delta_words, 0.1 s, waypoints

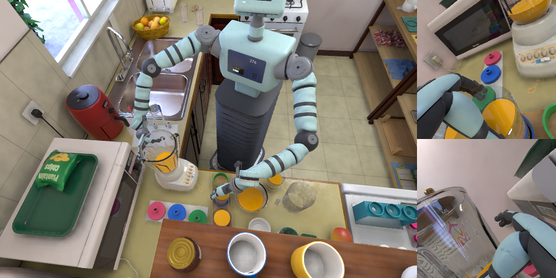R -289 884 486, 87 -4 -49, -49 -14 -86, 81, tips 13 -31 89, 18 110 90, 3 110 91. L 12 977 315, -8 98 19, 91 -1 42, 81, tips 11 10 103, 18 -86 105, 4 -80 106. Base. Camera 2026, -4 85 52, 100 5 0

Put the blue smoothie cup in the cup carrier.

R left 1 cw 1t500501500i500500500m500501501 L right 1 down 19 tipaway 0 close 16t502485503i499509502m500507500 B500500500
